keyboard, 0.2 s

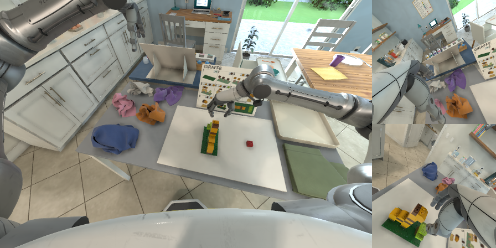R 161 483 414, 0 100 0, -98 0 18, 47, tips 13 19 134, 26 82 136, 7 82 135, -11 45 67. L -180 209 548, 0 100 0, 6 0 -100, 104, tips 9 10 133, 25 -112 135, 6 -113 135, -11 -113 131. Base. Camera 725, 0 80 59, 100 0 0

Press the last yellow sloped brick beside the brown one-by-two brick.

R> d25 r1 w35 x1 index 0 -1 0 ring 0 0 2
